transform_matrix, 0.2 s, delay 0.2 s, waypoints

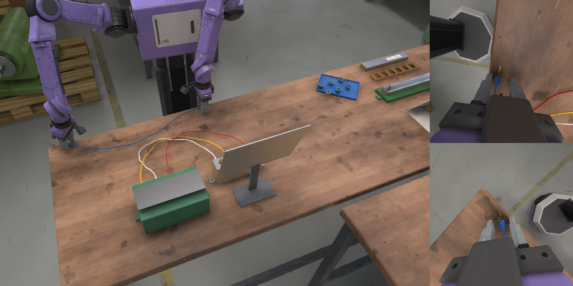R 378 -530 18, -9 -16 -98, -89 46 0, 34. L 316 50 17, 0 -3 -100, 100 10 0, 40. Base. Camera 1410 -174 1069, -63 16 -76, 25 97 -1
right matrix: -0.455 -0.886 -0.086 0.378 -0.872 0.463 -0.156 -0.530 0.178 0.004 -0.984 0.018; gripper: 0.034
left matrix: -0.098 0.995 0.001 0.316 0.995 0.098 -0.033 0.050 -0.033 -0.002 -0.999 0.017; gripper: 0.040
base: 0.000 0.000 0.000

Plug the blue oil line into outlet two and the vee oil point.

right matrix: -0.448 -0.890 -0.081 0.378 -0.876 0.455 -0.161 -0.529 0.180 -0.002 -0.984 0.017
left matrix: -0.106 0.994 0.004 0.316 0.994 0.106 -0.034 0.051 -0.035 0.000 -0.999 0.016
